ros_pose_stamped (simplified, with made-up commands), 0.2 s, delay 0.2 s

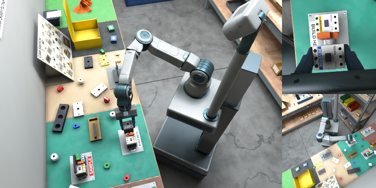R 311 441 110, -26 31 -92, 77 64 0, 52. Base. Camera -8 943 1263, 25 -52 -82, -90 -44 0
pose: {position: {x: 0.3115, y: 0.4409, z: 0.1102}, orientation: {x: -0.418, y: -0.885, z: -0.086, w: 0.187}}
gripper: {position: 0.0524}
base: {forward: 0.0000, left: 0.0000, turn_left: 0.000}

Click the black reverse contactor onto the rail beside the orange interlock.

pose: {position: {x: 0.3028, y: 0.4499, z: 0.0824}, orientation: {x: -0.422, y: -0.883, z: -0.086, w: 0.186}}
gripper: {position: 0.0423}
